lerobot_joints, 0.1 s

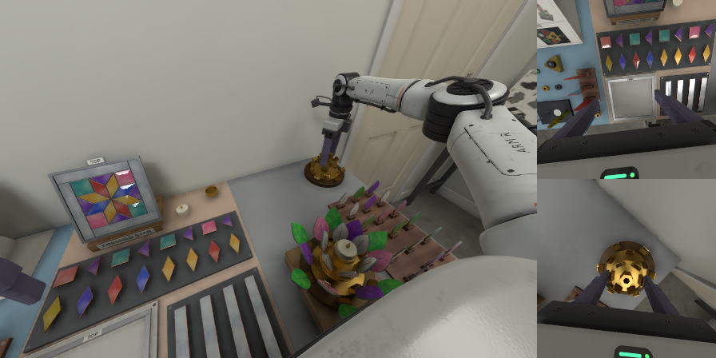R joints 102 47 -117 44 -71 84 -33, 565 -506 79, 0 0 -100, 46 -89 0, 79. L joints 119 64 -93 120 -66 103 -121, 350 269 219, 0 0 -100, 0 -100 0, 128. Torso joints 308. Base. Camera 146 -38 477, 67 -33 -66, -44 -90 0
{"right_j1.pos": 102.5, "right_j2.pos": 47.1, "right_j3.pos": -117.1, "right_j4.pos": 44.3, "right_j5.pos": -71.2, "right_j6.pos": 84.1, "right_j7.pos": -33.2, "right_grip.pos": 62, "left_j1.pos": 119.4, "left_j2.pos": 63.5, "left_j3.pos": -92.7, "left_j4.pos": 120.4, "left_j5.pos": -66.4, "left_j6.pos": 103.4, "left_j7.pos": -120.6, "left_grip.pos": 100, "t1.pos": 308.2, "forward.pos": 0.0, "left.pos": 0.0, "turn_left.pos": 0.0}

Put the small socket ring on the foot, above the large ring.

{"right_j1.pos": 102.4, "right_j2.pos": 47.0, "right_j3.pos": -118.0, "right_j4.pos": 44.4, "right_j5.pos": -70.5, "right_j6.pos": 83.4, "right_j7.pos": -33.2, "right_grip.pos": 52, "left_j1.pos": 119.3, "left_j2.pos": 63.6, "left_j3.pos": -92.7, "left_j4.pos": 120.4, "left_j5.pos": -66.5, "left_j6.pos": 103.3, "left_j7.pos": -120.6, "left_grip.pos": 100, "t1.pos": 308.5, "forward.pos": 0.1, "left.pos": 0.0, "turn_left.pos": 0.0}
